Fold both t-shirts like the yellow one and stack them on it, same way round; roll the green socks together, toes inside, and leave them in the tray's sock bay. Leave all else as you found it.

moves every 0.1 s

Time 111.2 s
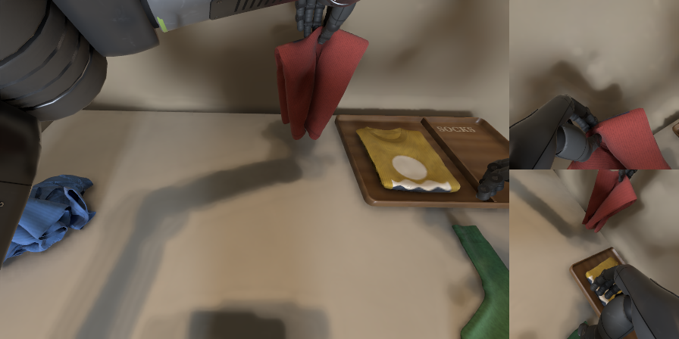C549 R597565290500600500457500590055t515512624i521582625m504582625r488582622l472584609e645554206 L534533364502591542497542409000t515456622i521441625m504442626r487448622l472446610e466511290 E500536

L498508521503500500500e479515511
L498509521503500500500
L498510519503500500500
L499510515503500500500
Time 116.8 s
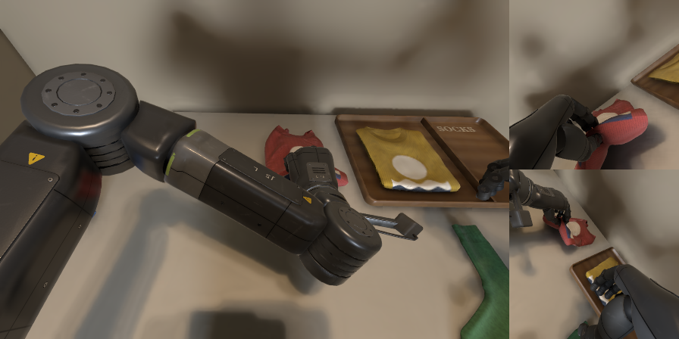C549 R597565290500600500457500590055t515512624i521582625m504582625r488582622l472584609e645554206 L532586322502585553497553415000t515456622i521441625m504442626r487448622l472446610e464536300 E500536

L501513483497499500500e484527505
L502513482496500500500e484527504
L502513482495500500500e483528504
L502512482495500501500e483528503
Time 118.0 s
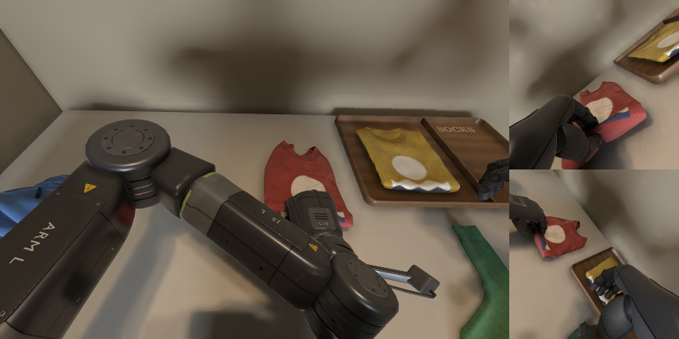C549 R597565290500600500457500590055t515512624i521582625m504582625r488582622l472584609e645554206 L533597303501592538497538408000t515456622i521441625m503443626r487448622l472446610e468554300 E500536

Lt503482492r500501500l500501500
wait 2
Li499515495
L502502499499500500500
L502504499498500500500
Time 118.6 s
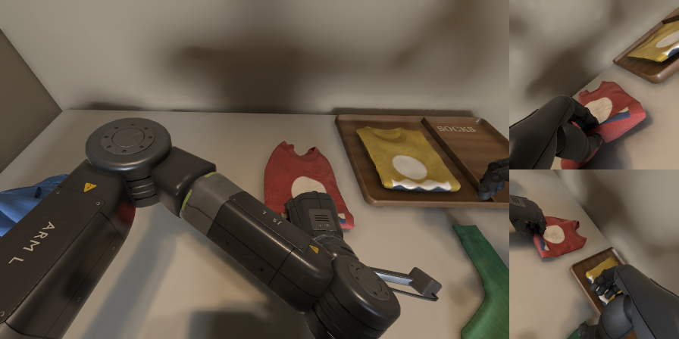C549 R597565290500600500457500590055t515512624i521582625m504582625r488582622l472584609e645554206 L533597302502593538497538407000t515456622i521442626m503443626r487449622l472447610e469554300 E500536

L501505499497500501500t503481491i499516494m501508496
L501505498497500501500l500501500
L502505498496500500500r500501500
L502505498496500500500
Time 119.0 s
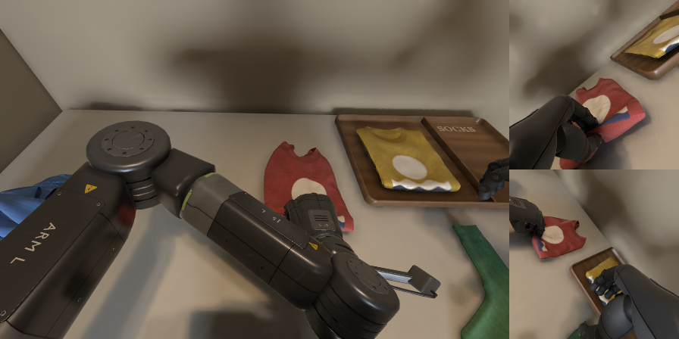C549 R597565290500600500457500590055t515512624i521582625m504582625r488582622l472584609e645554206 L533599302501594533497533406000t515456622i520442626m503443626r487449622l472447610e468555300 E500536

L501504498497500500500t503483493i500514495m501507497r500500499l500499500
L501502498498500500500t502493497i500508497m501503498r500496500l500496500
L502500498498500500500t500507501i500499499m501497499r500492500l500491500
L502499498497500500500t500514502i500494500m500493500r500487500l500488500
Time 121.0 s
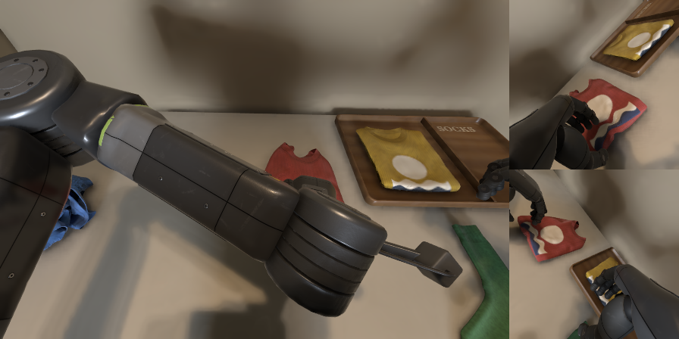C549 R597565290500600500457500590055t515512624i521582625m504582625r488582622l472584609e645554206 L528585295503600509474510404040t515481624i521426625m504426625r487426622l473423609e452533300 E500536

L477486504498511501500t500502500i500499500l500499500
L474487504499511501500m500499500l500499500
L472488504499511500500i500499500m500499500r500499500l500498500
L471490504499510501500l500499500
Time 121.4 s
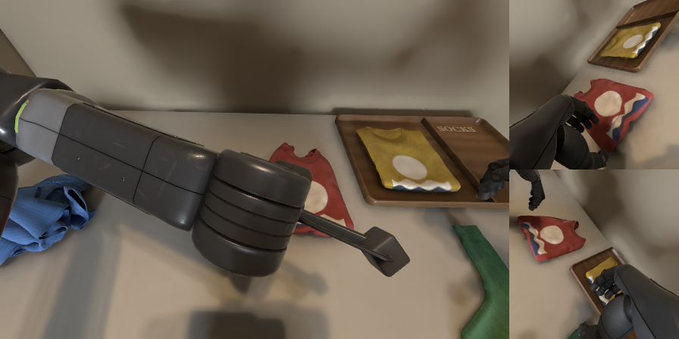C549 R598565290500600500457500590055t515512624i521582625m504582625r488582622l472584609e645554206 L516579296503600507458507409042t514482624i521425625m504425625r487424622l473422609e435532297 E500536

L471492504498509501500i500499500m500499500l500499500
L472494503498508501500e434507474
L473496503498507501500t501501500m500499500r500499500
L474496503499507501500
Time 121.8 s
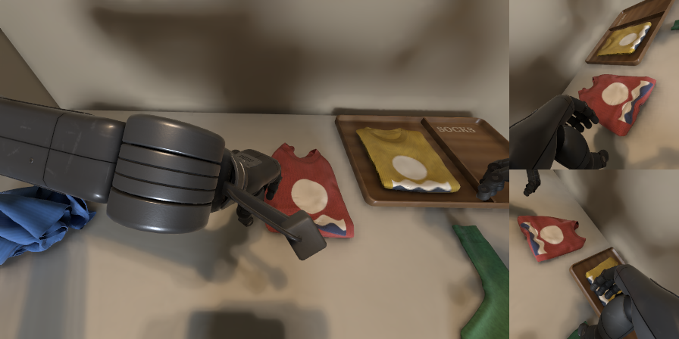C549 R598565290500600500457500590055t515512624i521582625m504582625r488582622l472584609e645554206 L506576298503600504449505414043t515482624i521424625m504424625r487423622l472421609e418533292 E500536

L475498503499506501500
L475498503498506501500
L476498502498505501500i500499500l500499500
L477498502499505501500
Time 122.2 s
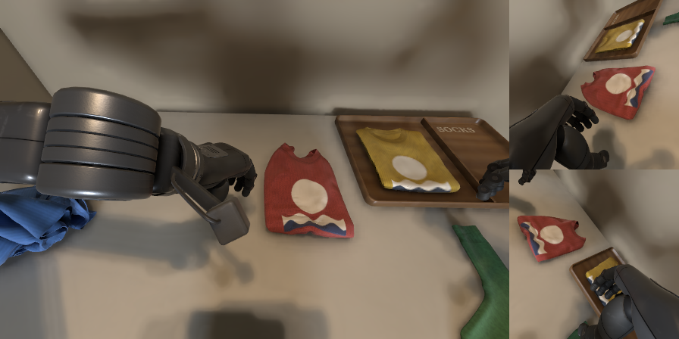C549 R598565290500600500457500590055t515512624i521582625m504582625r488582622l472584609e646554206 L493575299502600502441503419045t515483624i521424625m504423625r487423622l472421609e405536284 E500536

L478499501499504501500
L479499501499503501500
L481499501499502501500
L483500502499502501500
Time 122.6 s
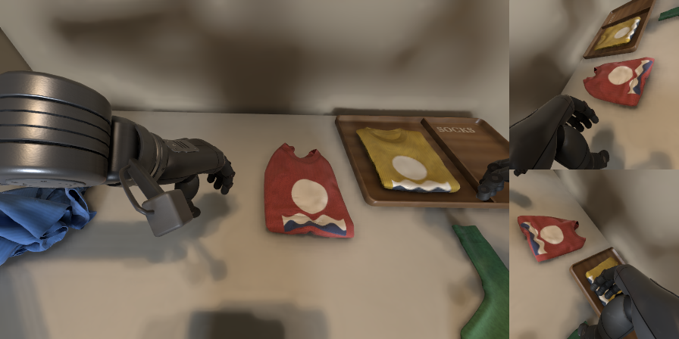C549 R598565290500600500457500590055t515512624i521582625m504582625r488582622l472584609e646554206 L484574300501600501437501422045t515483624i521423625m504423625r487423622l472420609e396538277 E500536

L488501501499502501500
L495501500
hold
hold
hold
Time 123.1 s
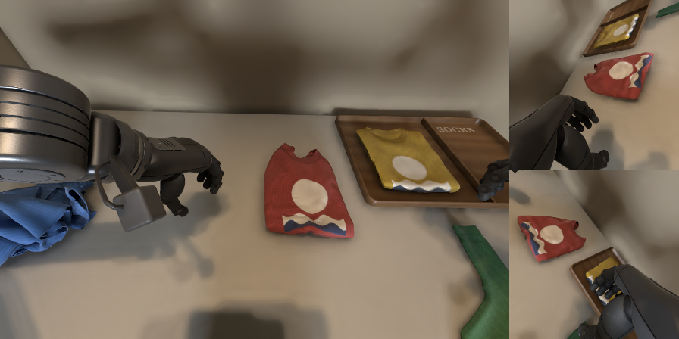C549 R598565291500600500457500590055t515512624i521582625m504582625r488582622l472584609e646554206 L480574300500600500436500423045t515483624i521423625m504423625r487423622l472420609e393539274 E500536

B499493500
B499480500
B498465501
B497454501
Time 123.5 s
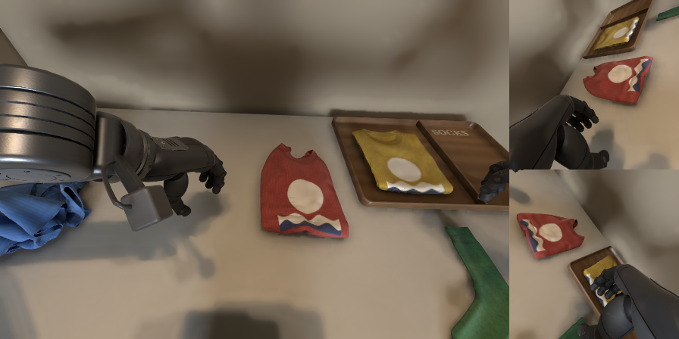C549 R601564290501600501457500590055t515512624i521582625m504582625r488582622l472584609e651555205 L483574301501600501436501423045t515483624i521423625m504423625r487423622l472420609e400539276 E500536

B496447500
R502502501 B496441500
B496441501
B496444502
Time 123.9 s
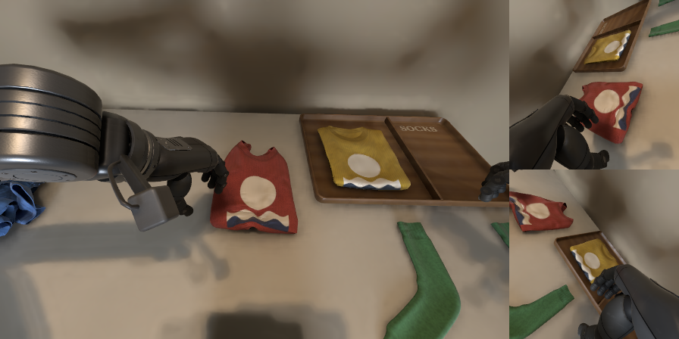C549 R600566291500600501458499591055t515512624i521582625m504582625r488582622l472584609e650555205 L483574301500600501436500423045t515483624i521423625m504423625r487423622l472420609e399539276 E500536

B496450501
B496458501
B497469500
B499483500
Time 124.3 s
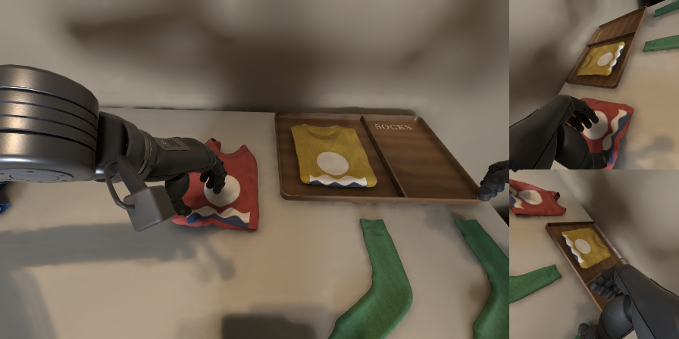C549 R599566291500600501457499590055t515512624i521582625m504582625r488582622l472584609e646555206 L482574301500600501436500423045t515483624i521423625m504423625r487423622l472420609e395539276 E500536

hold
hold
hold
L505500500
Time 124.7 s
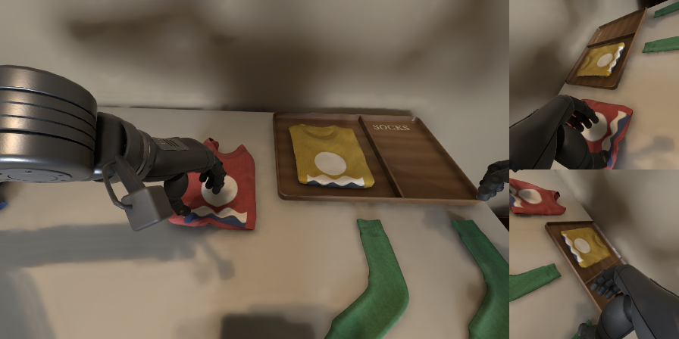C549 R600565291501600501457500590055t515512624i521582625m504582625r488582622l472584609e648555205 L482574301500600500436501423045t515483624i521423625m504423625r487423622l472420609e397539276 E500536

hold
hold
hold
hold
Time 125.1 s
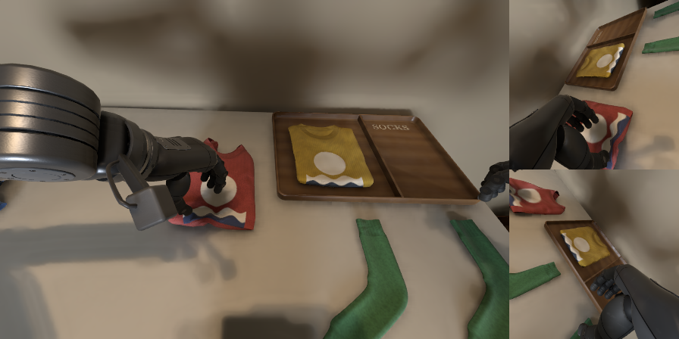C549 R600566291500600501458499591055t515512624i521582625m504582625r488582622l472584609e647555205 L482574301500600501436500423045t515483624i521423625m504423625r487423622l472420609e396539276 E500536

hold
hold
hold
R503503499500500500500 L503501499
Re503490517 Le475507472
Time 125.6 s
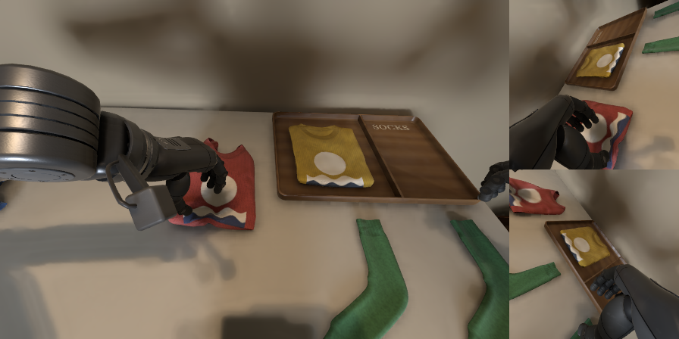C549 R600566291500600501458499591055t515512624i521582625m504582625r488582622l472584609e647555205 L483574301500600501436500423045t515483624i521423625m504423625r487423622l472420609e397539276 E500536

Re503485515 L502502499e475505470
R501502500e504480514 Le475502468
Re504478513 Le475501466
Re504475512 Le475498465
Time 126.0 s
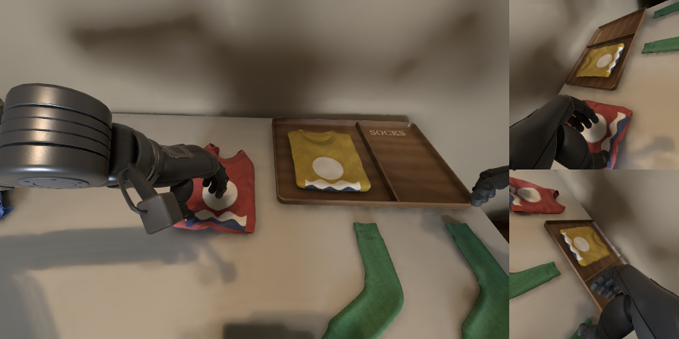C548 R600571293500600501458499591055t515512624i521582625m504582625r488582622l472584609e647555205 L483579303500600501436500423045t515483624i521423625m504423625r487423622l472420609e397542277 E500536

Re504472511 Le476496465
Re504472511 Le476495465
Re504471511 Le476493465
Re504472512 Le477494466
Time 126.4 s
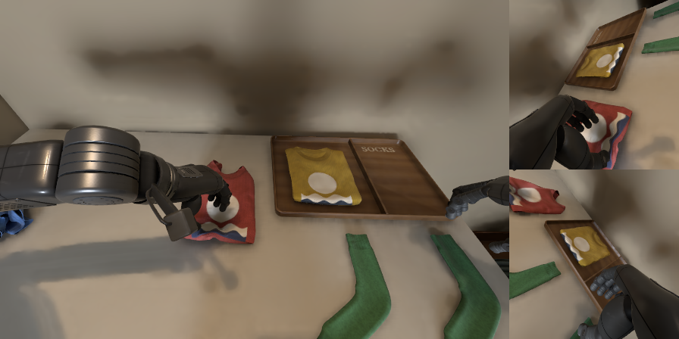C545 R601581299500600501458499591055t515512624i521582625m504582625r488582622l472584609e648557208 L483590309500600501436500423045t515483624i521423625m504423625r487423622l472420609e397547280 E500536

Re504474513 Le477494466
Re504474513 Le477492466
R502501501e504472513 L503501500e478490467
Re504472513 L503502500500500500500e478490467
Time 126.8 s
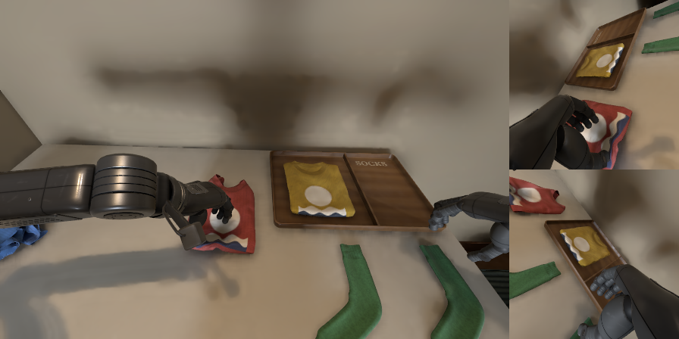C542 R601591305500600501458499591055t515512624i521582625m504582625r488582622l472584609e648558211 L483600315500600501436500423045t515483624i521423625m504423625r487423622l472420609e397553283 E500536

R502501501e503478514 L502501500e478492469
Re503483515 Le478495470
R501502500 L502502500
hold
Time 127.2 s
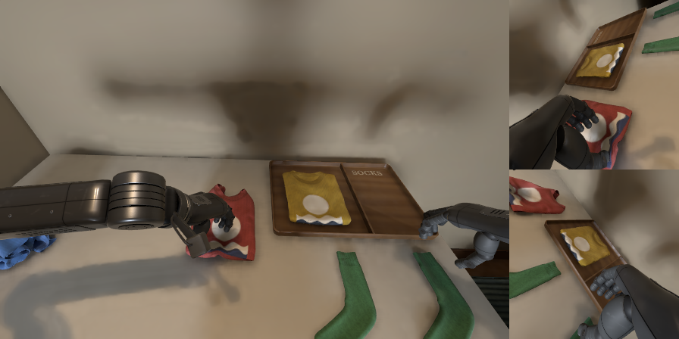C541 R601598308500600501458499591055t515512624i521582625m504582625r488582622l472584609e649558214 L483606318500600501436501423045t515483624i521423625m504423625r487423622l472420609e398556285 E500536

hold
hold
hold
hold
R492501502 L501502501500499500500
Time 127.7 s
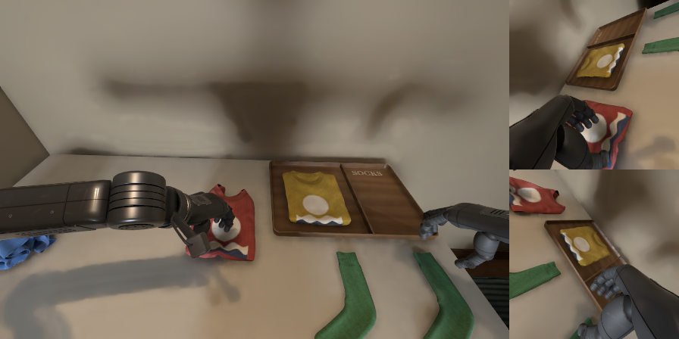C541 R601597308500600501458499591055t515512624i521582625m504582625r488582622l472584609e649558214 L483606318500600501436501423045t515483624i521423625m504423625r487423622l472420609e398556285 E500536

R483502504500500502500 L499504501500498499500
R475502505 L497505501499497499500
R473503505499500502500 L497505501499497499500t500501500m500499500r500499500
R471503506499500502500 L497505502500496498500
